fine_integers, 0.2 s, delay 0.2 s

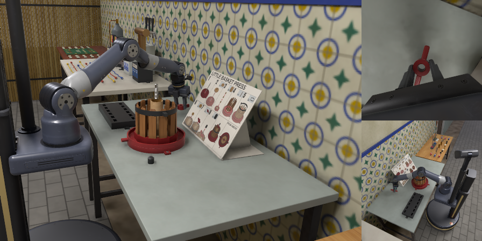R 703 279 52, 21 16 -96, 62 -79 0, 38. Base. Camera -16 -1335 587, 38 86 -33, 92 -40 3
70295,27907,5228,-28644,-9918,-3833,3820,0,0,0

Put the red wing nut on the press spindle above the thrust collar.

65506,22166,11320,-28680,-9858,-3773,2704,-3,14,-1
